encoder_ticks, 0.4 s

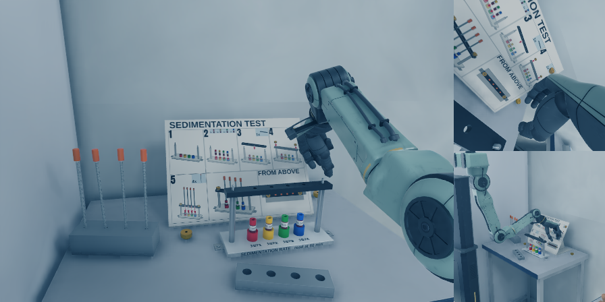R joints 16 11 104 -19 -72 -13, 616 -228 152, -5 -43 -90, 97 -22 5, 45, tips 19 24 148, 31 88 150, 8 88 150, -13 48 80. Torso joints 789. Base. Camera 57 292 394, 88 -39 -27, -40 -92 2
2227,2172,3232,1832,1225,1905,45,19,24,148,31,88,150,8,88,150,-13,48,80,789,0,0,2048

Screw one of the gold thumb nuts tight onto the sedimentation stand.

2262,2186,3202,1874,1248,1888,45,20,24,148,30,88,150,8,88,149,-13,49,80,789,0,0,2048
